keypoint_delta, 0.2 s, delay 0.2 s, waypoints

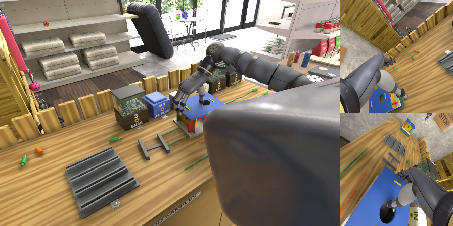R 70 415 652, -3 100 -1, -87 -3 -49, 84, tips 16 1 125, 21 100 125, 4 98 125, -12 99 121, -27 94 107. L -452 250 282, 0 100 0, 57 0 -82, 96, tips 15 12 123, 21 -106 124, 4 -106 125, -13 -107 122, -28 -104 102. Camera 501, -2 56 83, 100 3 0

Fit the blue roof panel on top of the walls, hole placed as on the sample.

R499500500507500503497501497t500498500i500502500m500504500r500504500l500503499 L500500500
